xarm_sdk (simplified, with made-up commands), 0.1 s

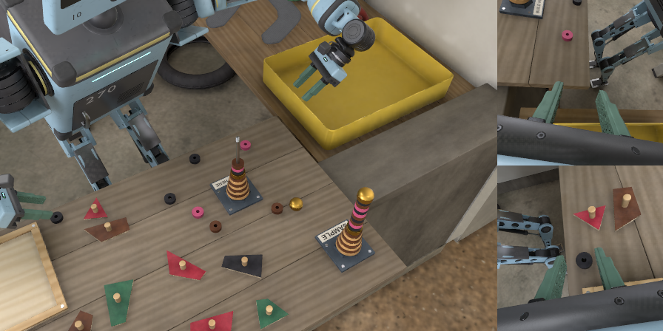R 279 -334 63, 12 69 -71, 99 -17 0, 41. L 443 390 116, -27 -65 -71, -93 37 1, 48. Base. Camera 1081 -413 1033, -46 43 -78, 67 74 1
right.set_servo_cartesian([279.0, -334.5, 63.4, 179.6, -44.7, 80.6])
right.set_gripper_position(320)
left.set_servo_cartesian([443.1, 389.5, 115.9, 178.8, -44.5, -110.7])
left.set_gripper_position(368)
base.move(0.0, 0.0, 0.0)

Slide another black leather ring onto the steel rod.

right.set_servo_cartesian([280.1, -332.1, 59.0, 179.6, -44.7, 80.5])
left.set_servo_cartesian([442.9, 389.6, 116.0, 178.8, -44.5, -110.7])
base.move(-0.1, 0.0, 0.0)
